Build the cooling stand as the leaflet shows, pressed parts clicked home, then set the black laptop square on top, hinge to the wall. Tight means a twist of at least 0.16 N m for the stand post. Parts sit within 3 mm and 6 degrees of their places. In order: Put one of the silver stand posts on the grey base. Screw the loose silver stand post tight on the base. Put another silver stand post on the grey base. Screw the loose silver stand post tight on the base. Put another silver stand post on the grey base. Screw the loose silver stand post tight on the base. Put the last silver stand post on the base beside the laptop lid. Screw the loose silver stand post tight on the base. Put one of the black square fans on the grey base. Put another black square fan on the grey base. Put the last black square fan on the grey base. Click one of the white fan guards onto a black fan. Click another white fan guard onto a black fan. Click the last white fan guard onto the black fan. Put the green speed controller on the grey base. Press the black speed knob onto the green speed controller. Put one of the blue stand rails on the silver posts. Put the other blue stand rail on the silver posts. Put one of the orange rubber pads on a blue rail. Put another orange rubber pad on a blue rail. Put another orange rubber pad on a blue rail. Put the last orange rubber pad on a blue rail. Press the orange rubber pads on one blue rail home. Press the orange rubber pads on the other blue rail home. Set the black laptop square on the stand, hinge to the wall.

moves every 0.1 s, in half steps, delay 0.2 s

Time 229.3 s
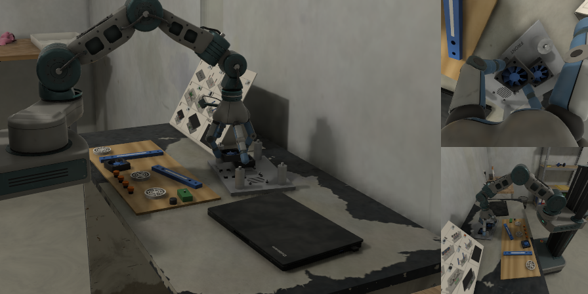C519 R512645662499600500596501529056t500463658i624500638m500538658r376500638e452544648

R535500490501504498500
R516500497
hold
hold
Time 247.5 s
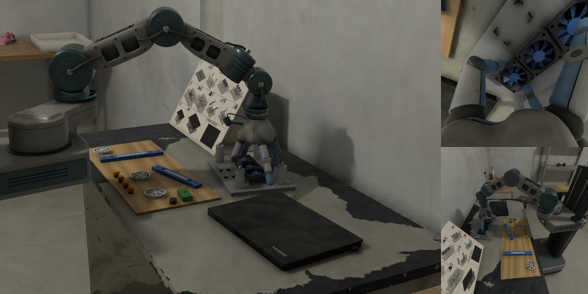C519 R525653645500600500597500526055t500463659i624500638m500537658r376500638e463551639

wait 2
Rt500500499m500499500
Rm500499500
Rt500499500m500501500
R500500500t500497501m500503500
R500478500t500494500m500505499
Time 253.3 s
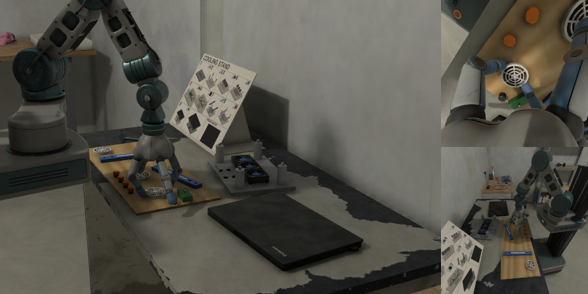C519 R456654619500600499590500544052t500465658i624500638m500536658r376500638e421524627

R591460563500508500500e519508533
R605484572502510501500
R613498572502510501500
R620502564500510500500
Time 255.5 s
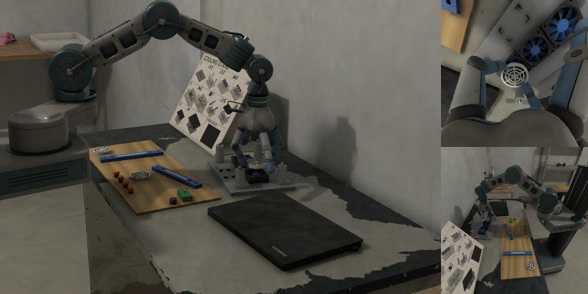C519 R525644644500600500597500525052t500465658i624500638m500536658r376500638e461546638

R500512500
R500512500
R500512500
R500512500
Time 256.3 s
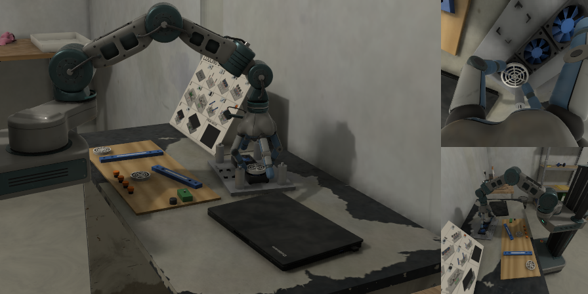C519 R525649645500600500597500525052t500465658i624500638m500536658r376500638e462548638

R500512500
R500512500
R500514500t500501500m500498500
R500500500t500502500
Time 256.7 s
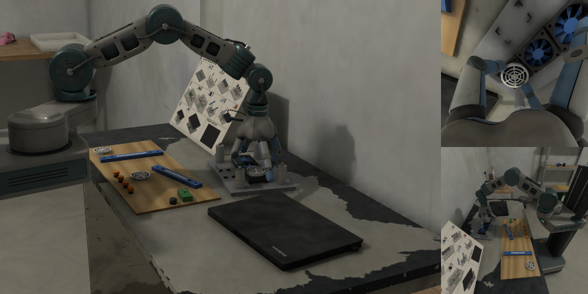C519 R525651645500600500597500525052t500465657i624500638m500536658r376500638e463549638

Rt500503500m500497500
Rt500505500m500494499
Rt500506499m500492498
Rt500507499m500490497
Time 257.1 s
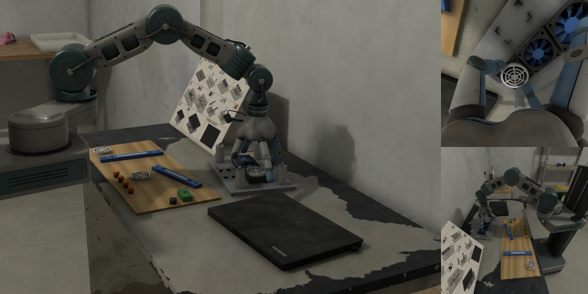C519 R525651645500600500597500525054t500464658i624500638m500537658r376500638e463549638

hold
Rt500500499m500498499
Rm500499500
Rt500499500m500501500
Rt500498500m500503500
R500498500t500495500m500505500
R500480500t500488499m500511499
R496458501t500491499m500507499
R474434502502508501500
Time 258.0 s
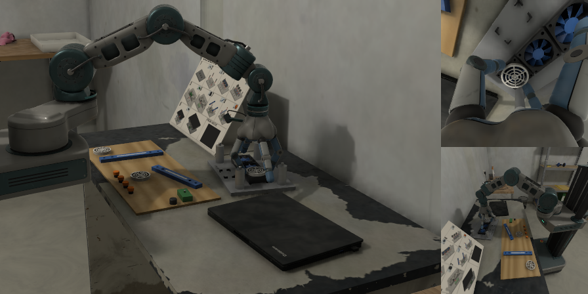C519 R525650645500600500597500525062t500460658i624500638m500541658r376500638e463548638

R446424504501516503500
R412442505500526500500t500501500
R386472509499532502500
R372492511499536502500
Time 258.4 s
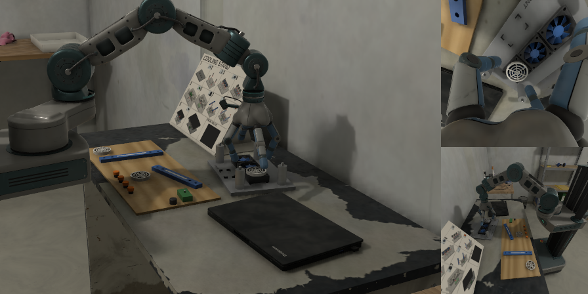C519 R518637645500600501598500518075t500453657i624500638m500547657r376500638e451537639

R373498509499538502500
R371500509499538502500
R370500511499536502500m500499500e402466504
R372500511499536502500
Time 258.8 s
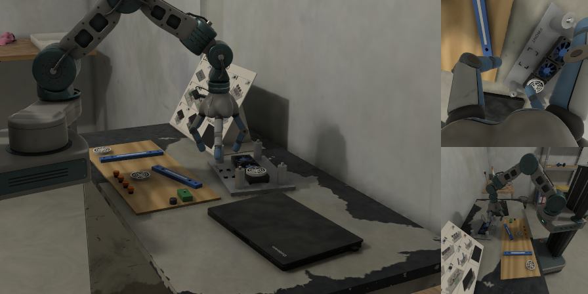C519 R492635647500600501600500491074t500454657i624500638m500547657r376500638e431526640

R373500509499536502500
R375500508499536502500
R379498509499534502500
R396498508499530502500
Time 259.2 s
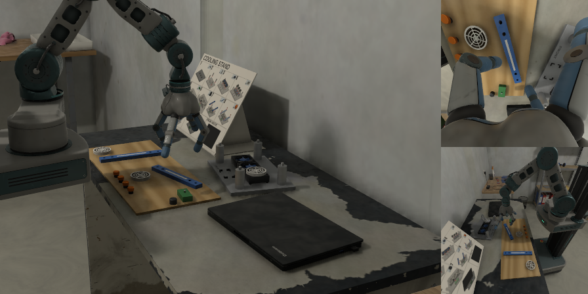C519 R465635649501600501594500465074t500454657i624500638m500546657r376500638e411520640

R416500506499524502500
R444500505499516502500
R465500503499510502500
R483500501
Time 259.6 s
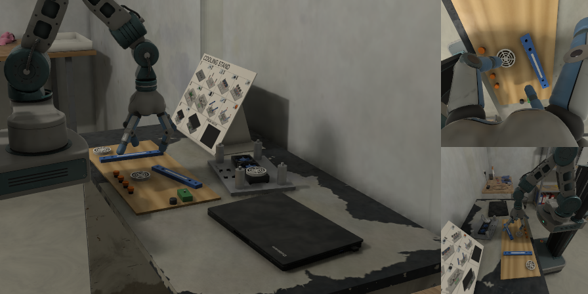C519 R445635651501600500585500447073t500454657i624500638m500546657r376500638e397516638

hold
hold
hold
hold
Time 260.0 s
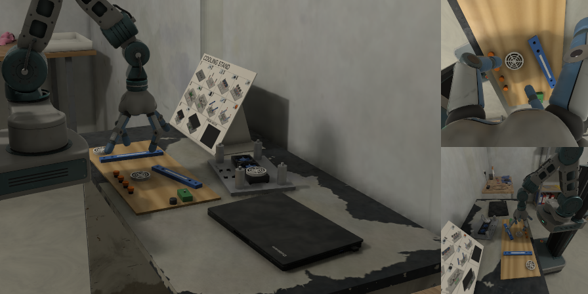C519 R441635651500600500583500444073t500454657i624500638m500546657r376500638e396515638

R500514500
R498532499
R498558499
R498574499e554532515
R500576500e551540512
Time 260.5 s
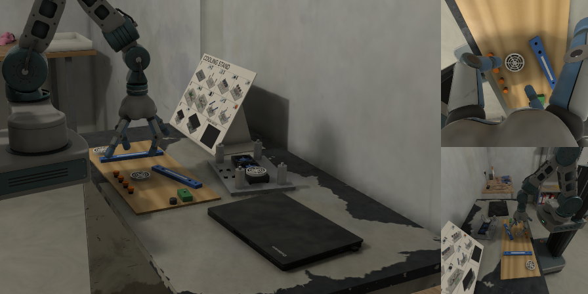C519 R441641651500600500583500444073t500454657i624500638m500546657r376500638e401518640

R500564500e546536513
R498546499e533526509
R500530500e521516507
R500512500e511506504
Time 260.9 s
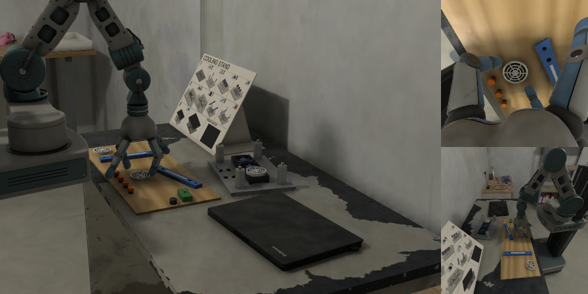C519 R441655651499600500583501444073t500454657i624500638m500546657r376500638e411525642

Re500504500
hold
hold
hold
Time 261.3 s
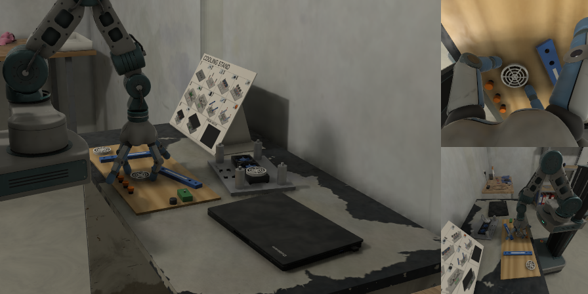C519 R441657651500600500583500444073t500454657i624500638m500546657r376500638e412526643

Rt500512500m500488500
hold
Rt500509500
Rt500503500m500496500
Rt500504500m500494499
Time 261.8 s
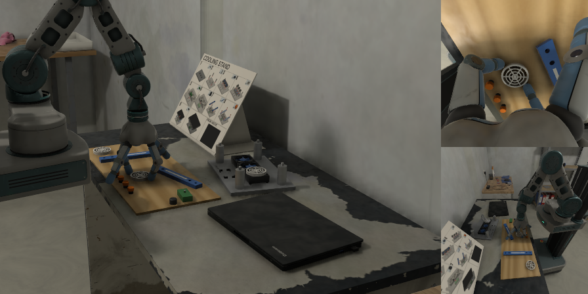C519 R441657651500600500583500444055t500463657i624500638m500538658r376500638e412526643

Rt500505500m500492499
Rt500507499m500490498
Rt500508498m500488497
Rm500486496
Rt500509497m500485495
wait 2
R500478500
R504454499
R521424500500494500500
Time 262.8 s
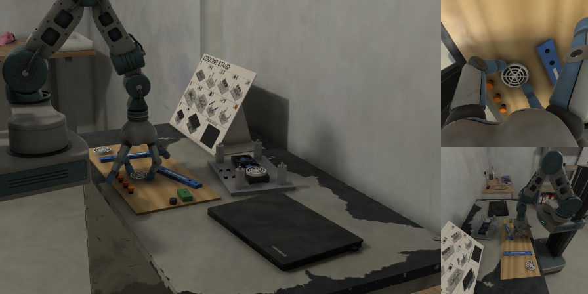C519 R441655651500600500583500444052t500465658i624500638m500536658r376500638e411525642

R545412504500486500500
R583434510500474500500
R615468514499466502500
R632492515499462502500
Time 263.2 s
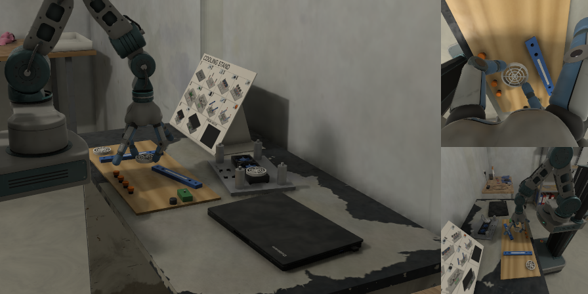C519 R450640652501600500588500453052t500465658i624500638m500536658r376500638e405519640

R634498516500460500500
R630500515501460498500e588542514
R632500515501460498500
R630502515501460498500
